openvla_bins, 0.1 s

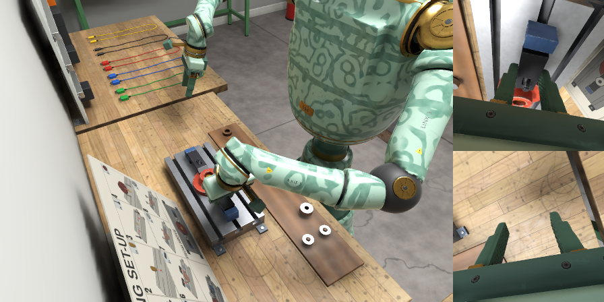R -134 -214 1045, -26 76 60, -28 -65 70, 59. L -9 113 773, -15 46 88, -88 35 -33, 30. Base. Camera 688, -3 -72 -69

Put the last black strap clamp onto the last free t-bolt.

128 128 128 128 128 128 136 128 128 128 128 128 128 94 128 128 128
